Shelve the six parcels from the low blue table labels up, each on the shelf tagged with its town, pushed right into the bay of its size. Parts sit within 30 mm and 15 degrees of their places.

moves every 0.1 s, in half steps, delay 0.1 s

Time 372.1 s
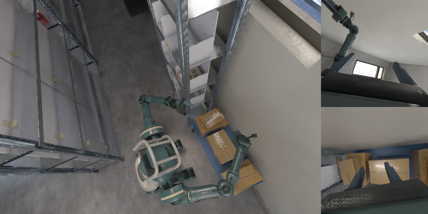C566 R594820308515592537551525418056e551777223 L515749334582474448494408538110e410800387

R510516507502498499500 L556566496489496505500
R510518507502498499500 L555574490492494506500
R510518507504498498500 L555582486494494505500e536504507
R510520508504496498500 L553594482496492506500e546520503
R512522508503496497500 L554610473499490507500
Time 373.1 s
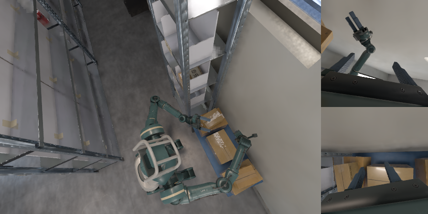C566 R600831312516590541556526421056e550783227 L542798322590478463495410542110e432812387

R509520505503498497500 L508620441518486505500
R509520505 L504620437520486506500
R510518507502498499500 L498618435523486507500
R510520507504498498500 L494616434523486507500
R509520505503498497500 L489616434525486506500
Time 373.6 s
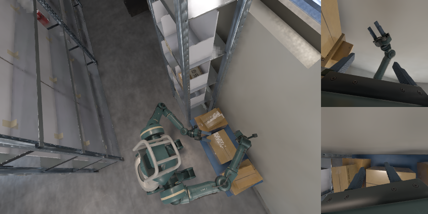C566 R603835313517588544558527423056e550787229 L544830305595488472495403525110e441830376

R509518505503498497500 L488610435525486506500
R507516506 L485602439523486507500
R506514504502498499500 L488582450519488507500
R503508503 L491556467513494505500e507524464
R502504504 L495532480508496503500e507510481
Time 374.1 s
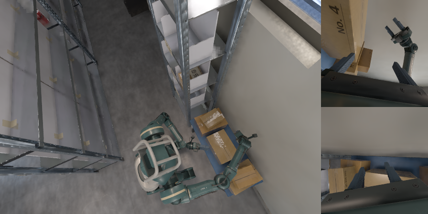C566 R605840315518587546560527425056e549790231 L540857289599498483499400504110e444847359

L497514493
L499504498500500500500
L501500502
hold
B500501500
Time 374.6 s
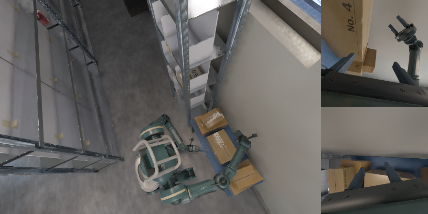C566 R605841315518587546560528425056e549790232 L540862286599499485499400500110e445848357

B500505500
B500509500
B500514501
B499518501
B499523501
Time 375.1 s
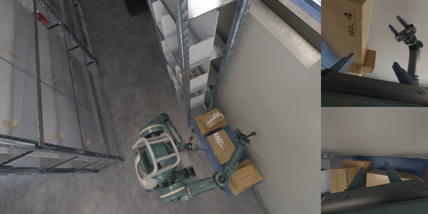C566 R603841319518587546560528425056e547790235 L538862290599499485499400500110e444848360

B499526500
B499529500
B499532501
B499535501
R500500500 B499536501
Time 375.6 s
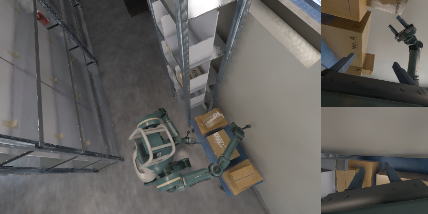C566 R597841334518587546560528425056e541790248 L531862305599499485499400500110e438848373

B499537501
B499537501
B499538501
B499537501
B499536501
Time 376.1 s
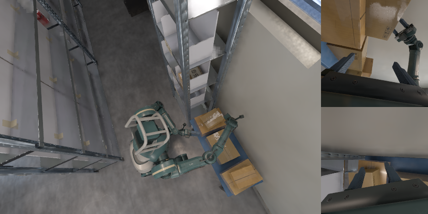C566 R588841353517587546561528425056e533790267 L523862324599499485499400500110e429848392

B499533501
B499531501
B499528501
B499524501
B499520501
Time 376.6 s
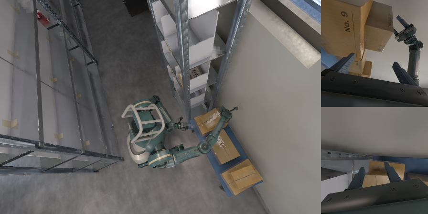C566 R581841369517587546561527426056e526790284 L516862339599499486499400500110e421848408

B500516500
B500512500
B500507500
hold
hold
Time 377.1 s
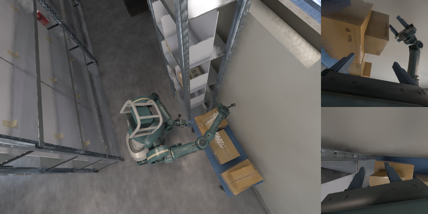C566 R578841375517587546561527426056e523790291 L513862346599499486499400500110e418848415

R500502500
R501516497 L506502499
R502534495 L514502496
R503556492 L522504494
R499566489500502500500 L525506493500502500500
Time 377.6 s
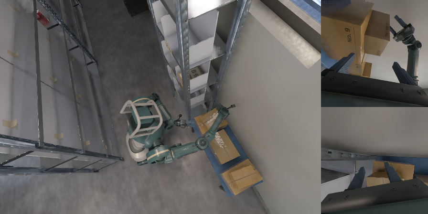C566 R579846374517587546561528426056e523792291 L515862345599499486499400500110e419848414

R488558484 L523506494
R477540478 L515502495
R463518473 L507500497
R453506469e514494436 L502502499500500500497
R445502468e512486435
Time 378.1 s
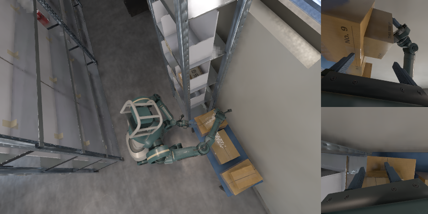C566 R573856369518587546560527425056e524799283 L520863344599499485499400500110e422849412

R445500468e508490441 L500500500500500500495
R447500467e505490445 L500500500
R448498469
R452500472
R458500475
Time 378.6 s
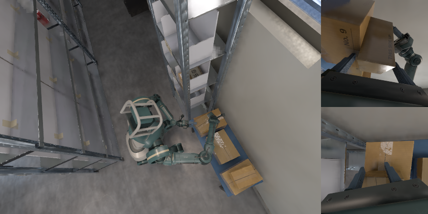C566 R558856361518587546560528425056e526795267 L520863344599499485499400500104e422849412

R469500481
R482498489 L501500502500500500460
R494486496 L501500502500500500460
R500470500 L501498502500500500460
R506450504 L500498500500500500460
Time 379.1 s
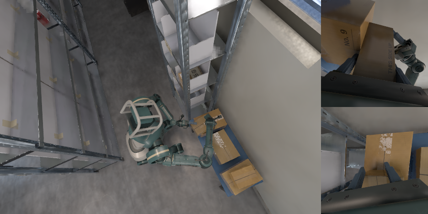C566 R553854357517587546560528425056e526795261 L519863344599499485499400501086e422849412

R509440505 L500502500500500500490
R507446506e502470499 L499500498500500500490
R506458504 L499500498500500500490
R503478501 L500500500500500500490
R500492500
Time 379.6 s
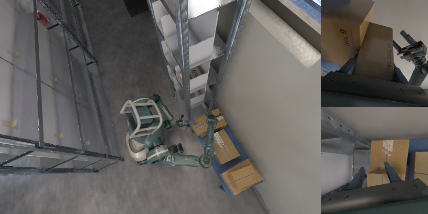C566 R554841358518587546560528425056e527788261 L519863344599500485500400501083e422849412

R497490499 L500496500
R495478498 L500488500
R490458493 L500476500
R484442490 L502468499501500497500
R480430485 L503462497505500497500
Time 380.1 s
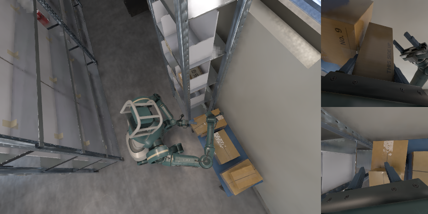C566 R553835357518587546560528425056e527786260 L519860344599501485501400500083e422848413

R478422481e495460476 L506456495512500497500
R474416472e493454470 L515448491530500493500
R470414463 L525446482550500490500
R465412452 L531442477569500488500e569472501
R463416449496502502500 L534440473580500487500e580460501
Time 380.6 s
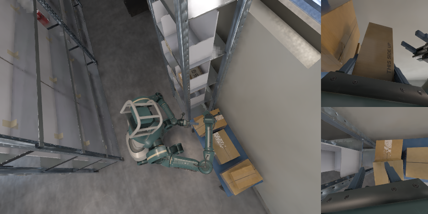C566 R545813350518587546560528425056e525775253 L524848341599500485496404472083e429846414

R467428452492508506500 L528440480587500484500e576452502
R469444457488514508500 L520446486590500485500e567448507
R473460462483520510500 L510458493593498486500e556446512
R475472465480522514500 L503468497594498485500
R478480472480520514500 L500484500594500485500
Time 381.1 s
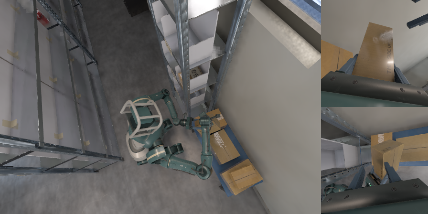C566 R537797337517592535549523416056e522765246 L529834337599500485487457410083e448833416

R483486477483518510500 L502494499594500485500
R490490487490512507500 L502500499594498485500e539448504
R495496494495506504500 L500500500594498485500
L500498500593500486500
L500498500593500486500
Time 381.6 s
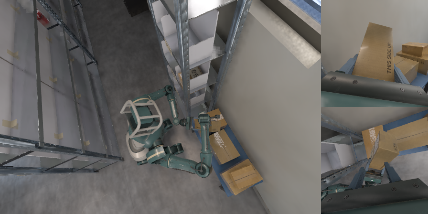C566 R534794333514596524537517409056e521761249 L529833337599500485487544411083e458819417

L499500498594500485500e537444489
L499500498594498485500
R500498500 L502498499588498486500
L502498499578500488500
L500498500558500491500
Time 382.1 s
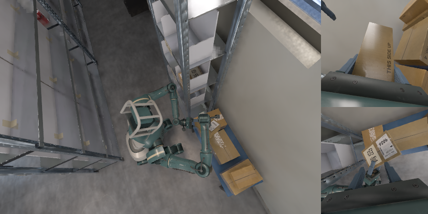C566 R534794333514596524537517409056e521761249 L529833337599500485496597475083e467805414

L500500500537500494500e514474487
L500498500518500496500
hold
hold
hold
L500500500 B497499500
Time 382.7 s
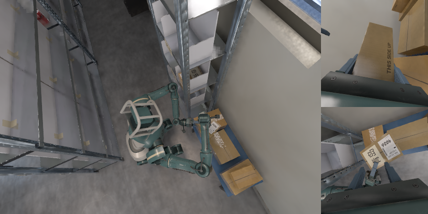C566 R534794333514596524537517409056e521761249 L529833337599500485500600499083e470798412

B490493499
B479485499
B469477498
B461471498
B457469497
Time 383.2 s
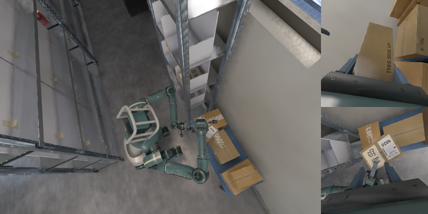C566 R527794322514596524537517409056e516761240 L523833326599500484500600499083e465798404

B457469497
B461471498
B467476499
B476483499
B487491499
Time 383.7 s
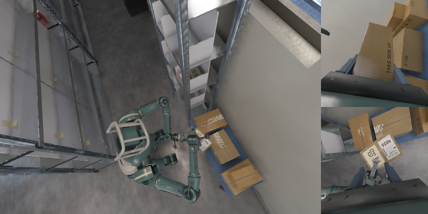C566 R514794299514596524536518408056e501761217 L509833303599500484500600499083e452798380

hold
hold
hold
hold
hold
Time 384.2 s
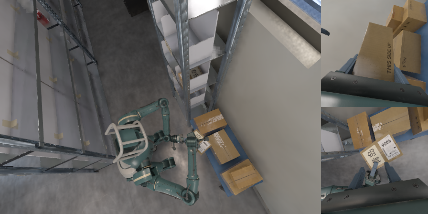C566 R513794297514596524536517408056e499761213 L508833301599500483500600499083e450798377

L500500515494502501500
L501502535486506504500
L497504565477510508500
L490508588470512512500
L473512603466510511500
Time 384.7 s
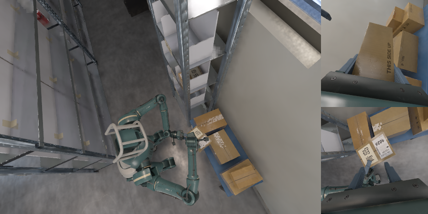C566 R513794297514596524536517408056e499761213 L508834311597503478494599487083e445797386

L456516606465504510500e385510595
L436522600469494505500e381528577
L421526592474486501500e387534557
L410530581479478498500e388546539
L405532577485472496500
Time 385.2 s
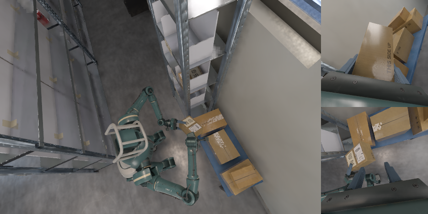C566 R513794297514596524536517408056e499761213 L492840337598503480489591459083e416800408

L400534575489466494500e403544514
L401536577493464494500e410538506
L405536581496464495500e422522503
L407534585498462496500e428514500
L412534591502460499500e428504502
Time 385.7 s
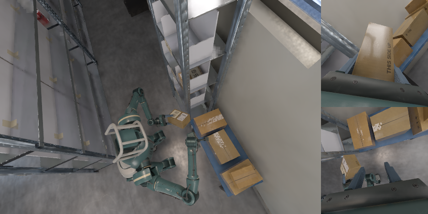C566 R513794297514596524536517408056e499761213 L466849358599499511507587451083e390809412

L418534600505462502500
L424530608507462506500
L430526612508462507500
L437522617510462508500
L446518622513464509500
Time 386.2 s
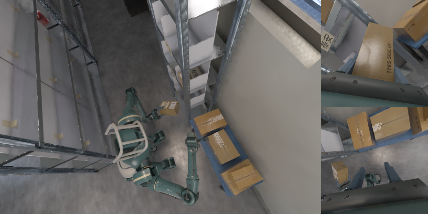C566 R513794297514596524536517408056e499761213 L445857386589502545518590460083e373806412

L454512625515466513500
L460508629516466515500
L467502630516468515500
L472496630516470517500
L477488627517470518500
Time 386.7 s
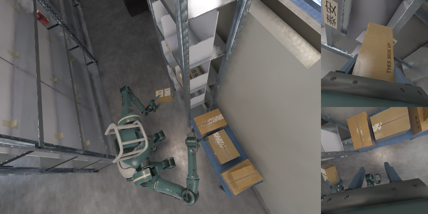C566 R513794297514596524536517408056e499761213 L434860420571504570515597479083e364797412

L479484626519472518500
L483482620518474516500
L486482608517476514500
L490486578512482512500
L494490549508488507500
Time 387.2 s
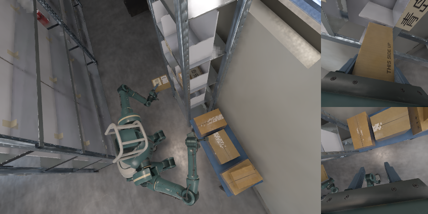C566 R513794297514596524536517408056e499761213 L429856452552502585503600497083e360792412

L499494522
L503498505
hold
hold
L500500500503500501500
hold
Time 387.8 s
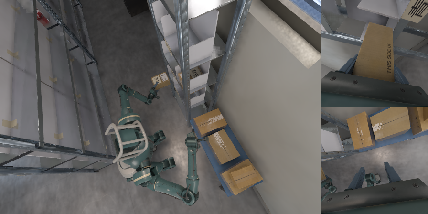C566 R513794297514596524536517408056e499761213 L428855456549501587501600499083e361791412

L505500502
L519500507
L540500515
L559500523
L573502530
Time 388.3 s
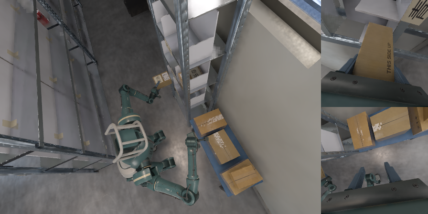C566 R513794297514596524536517408056e499761213 L434856459549501587500600499083e363793412

L580502534
L579502532
L576502531
L565506525
L549510519
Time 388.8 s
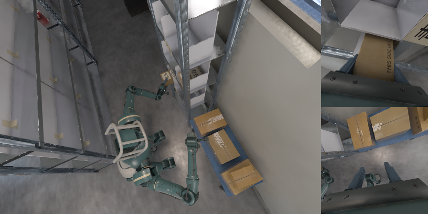C566 R513794297514596524536517408056e499761213 L455857467549500587500600499083e375801414

L530512513
L514510507
L505506502500500500527
L502502499
hold
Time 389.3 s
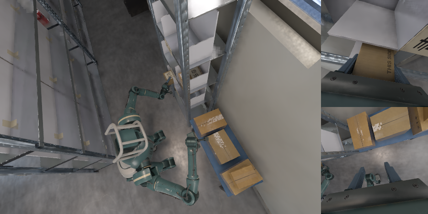C566 R513794297514596524536517408056e499761213 L461859470549501587500600499090e382805413

hold
hold
hold
L495500494
L488500479
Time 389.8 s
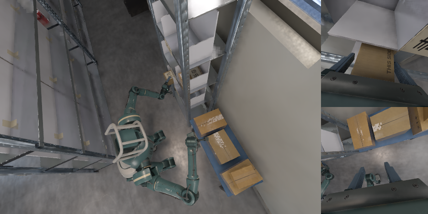C566 R513794297514596524536517408056e499761213 L461860470549500587500600499110e382805413

L480500461e486488502
L470500444e481486502
L463498440
L462496447500504500500
L466484478500512500500
